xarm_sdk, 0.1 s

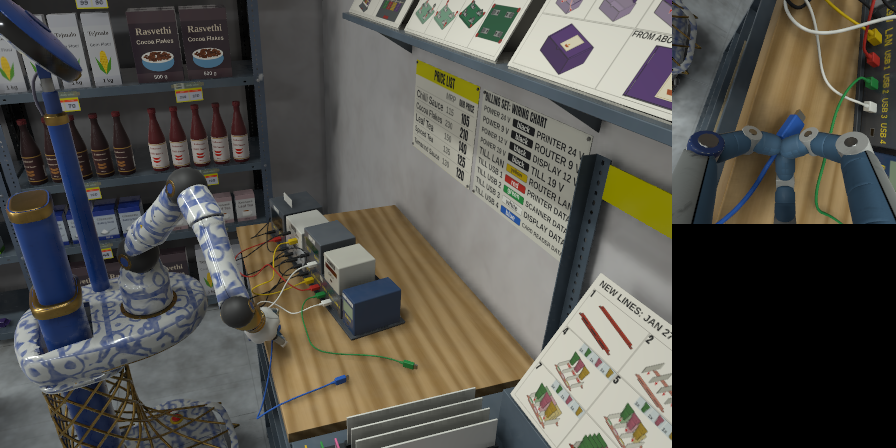R 339 -318 882, 47 46 -75, 87 -35 34, 1, tips 0 -11 133, 5 2 131, -7 5 134. Base. Camera 6 -1402 1790, 38 80 -46, 90 -44 -2
arm.set_servo_cartesian([339.2, -318.4, 881.7, 155.7, -34.6, 82.6])
arm.set_gripper_position(5)
arm.move_thumb(0.0, -11.0, 132.9)
arm.move_index(5.1, 1.6, 131.0)
arm.move_middle(-7.0, 5.4, 133.5)
base.move(0.0, 0.0, 0.0)

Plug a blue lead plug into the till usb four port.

arm.set_servo_cartesian([353.9, -316.0, 893.5, 155.2, -35.2, 76.9])
arm.set_gripper_position(0)
arm.move_thumb(0.0, -4.0, 127.9)
arm.move_index(-2.9, -1.4, 125.8)
arm.move_middle(3.0, -1.5, 125.5)
base.move(0.0, 0.2, 0.0)
